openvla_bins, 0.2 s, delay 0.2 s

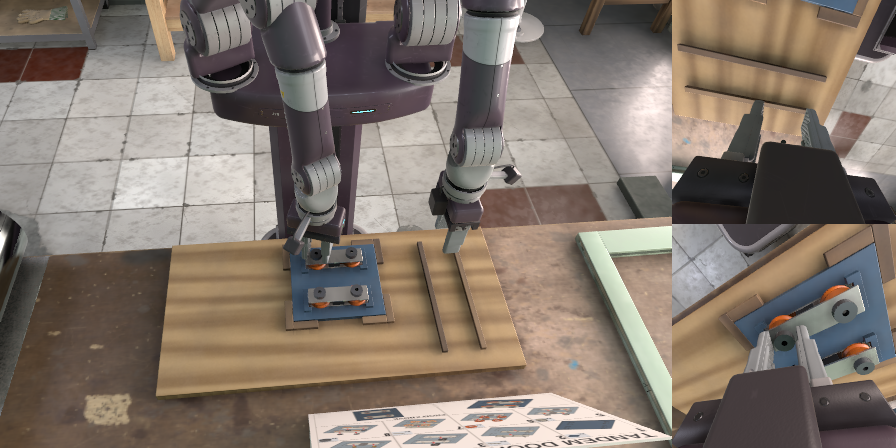R -38 54 1016, -3 61 79, 97 20 -12, 28. L 201 19 958, -2 61 79, -13 -78 61, 45. Base. Camera 899, 3 -62 -79

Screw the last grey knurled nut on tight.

128 128 128 126 170 183 37 128 128 128 128 128 128 121 128 128 128
